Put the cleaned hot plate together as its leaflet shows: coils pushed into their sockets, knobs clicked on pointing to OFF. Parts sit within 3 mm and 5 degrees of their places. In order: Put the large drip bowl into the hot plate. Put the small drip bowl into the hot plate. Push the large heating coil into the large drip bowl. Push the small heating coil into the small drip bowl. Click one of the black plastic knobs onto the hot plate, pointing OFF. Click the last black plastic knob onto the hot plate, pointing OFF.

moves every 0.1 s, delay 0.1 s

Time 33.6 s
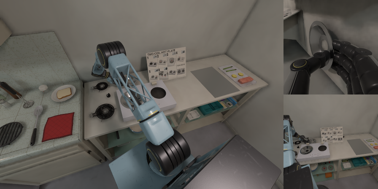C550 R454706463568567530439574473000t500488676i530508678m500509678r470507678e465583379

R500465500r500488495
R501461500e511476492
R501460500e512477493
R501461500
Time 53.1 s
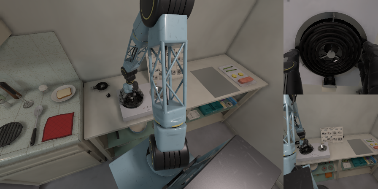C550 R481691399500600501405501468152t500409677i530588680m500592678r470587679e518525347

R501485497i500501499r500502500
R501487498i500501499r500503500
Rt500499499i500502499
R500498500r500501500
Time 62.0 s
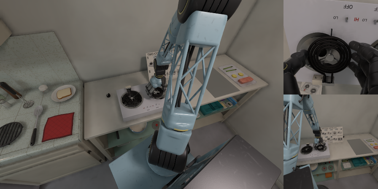C550 R531685407500600502406501466109t500431676i530552678m500563678r470561678e542521340

R499500500500500499500
hold
hold
R509504502
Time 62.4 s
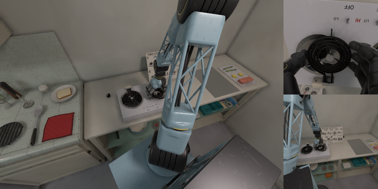C550 R532687407500600501406501467109t500431676i530552678m500563678r470561678e542522341

R516509504
R519512505
R516510505
R509506506
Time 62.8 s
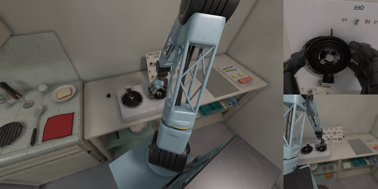C550 R537690408500600501406501467109t500431676i530552678m500563678r470561678e544524344

R502502507
R497500509
R496500510
R496500512
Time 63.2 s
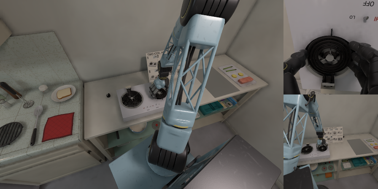C550 R539692411500600501406501467109t500431676i530552678m500563678r470561678e546526347

R496500514
R496500516t500529499m500483500r500483500
R496501514
hold
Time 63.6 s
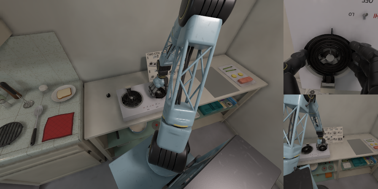C549 R538692414501600500406501467109t500432676i530553678m500564678r470561678e545527350

R498502509
R498502508501501500500
hold
hold
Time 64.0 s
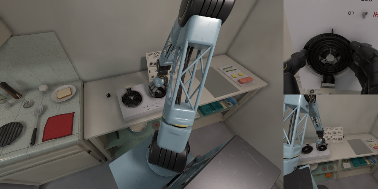C549 R538692415501600500406501467109t500433676i530554678m500565678r470562678e545527350

R501499500
R502496493501500500500
R496492486
R488489483
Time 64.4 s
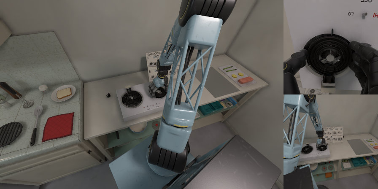C550 R538691414501600501406501467109t500433676i530553678m500564678r470562678e546526348

R482487484
R483489487500501500500
R490492492
hold
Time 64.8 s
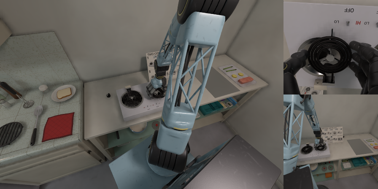C550 R532687407501600502406501467109t500433676i530553678m500564678r470562678e542522341

R500500500500500500500
hold
R501500501
R508505505
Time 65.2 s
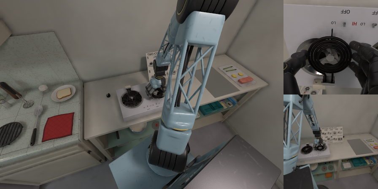C550 R531686406501600501405501467109t500433676i530553678m500564678r470562678e541521341

R516511510501499501500
R520514512501498501500
R519512512
R510507510
